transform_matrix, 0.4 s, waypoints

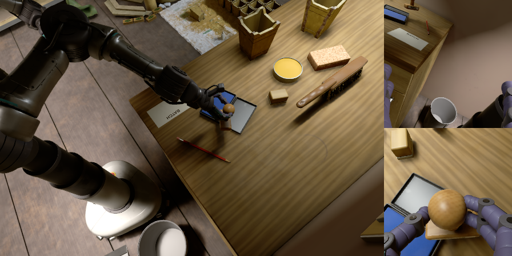R 384 -425 111, 41 -57 -71, -82 -58 0, 23, tips 0 -18 96, 8 17 97, -8 16 97. L 301 105 155, -19 -96 -19, -94 12 33, 83, tips 0 50 96, 8 -49 97, -8 -49 97. Camera 105 -571 628, 32 33 -89, 57 -82 -10
right matrix: 0.412 -0.816 0.406 0.384 -0.579 -0.579 -0.574 -0.425 0.703 0.002 -0.711 0.111; gripper: 0.023; thumb: 0.000 -0.018 0.096; index: 0.008 0.017 0.097; middle: -0.008 0.016 0.097
left matrix: 0.298 -0.935 -0.192 0.301 -0.240 0.121 -0.963 0.105 0.924 0.333 -0.188 0.155; gripper: 0.083; thumb: 0.000 0.050 0.096; index: 0.008 -0.049 0.097; middle: -0.008 -0.049 0.097

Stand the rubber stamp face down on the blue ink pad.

right matrix: 0.213 -0.935 0.285 0.408 -0.568 -0.356 -0.743 -0.395 0.795 -0.004 -0.606 0.107; gripper: 0.008; thumb: 0.000 0.000 0.088; index: 0.008 0.001 0.091; middle: -0.008 0.002 0.091
left matrix: 0.298 -0.935 -0.191 0.301 -0.240 0.121 -0.963 0.105 0.924 0.333 -0.189 0.155
